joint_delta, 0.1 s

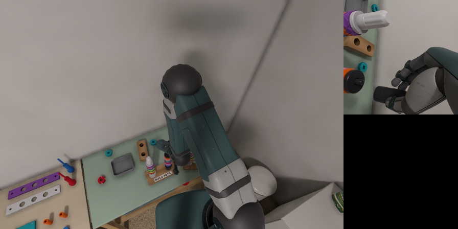R joints -21 51 140 -61 -51, 453 131 273, 51 -31 -80, 52 86 0, 19, tips 15 28 125, 23 61 125, 7 63 125. Torso joints 877. Base. Camera 14 164 1083, 62 -8 -78, -12 -99 0

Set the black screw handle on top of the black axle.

R487507518480504496t499503500i500500500m500497499 B500500500
